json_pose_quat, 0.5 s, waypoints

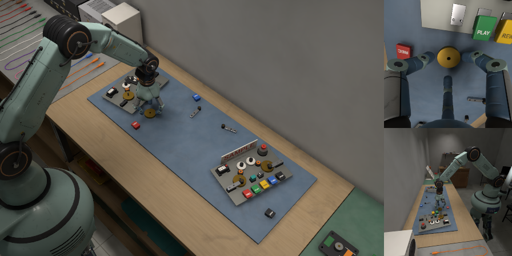R 11 -556 898, 1 -1 -100, -23 -97 0, 53, tips 0 -35 147, 31 18 147, -30 17 147. Base. Camera -848 116 2085, 43 -47 -77, -72 -70 2
{"arm": {"position": [0.011, -0.556, 0.898], "rotation": [0.002, 0.993, -0.118, 0.005], "gripper": 0.053, "thumb": [0.000, -0.035, 0.147], "index": [0.031, 0.018, 0.147], "middle": [-0.030, 0.017, 0.147]}, "base": [0.000, 0.000, 0.000]}

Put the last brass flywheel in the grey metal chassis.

{"arm": {"position": [0.011, -0.556, 0.894], "rotation": [0.002, 0.991, -0.131, 0.006], "gripper": 0.056, "thumb": [0.000, -0.038, 0.147], "index": [0.032, 0.019, 0.147], "middle": [-0.032, 0.018, 0.147]}}
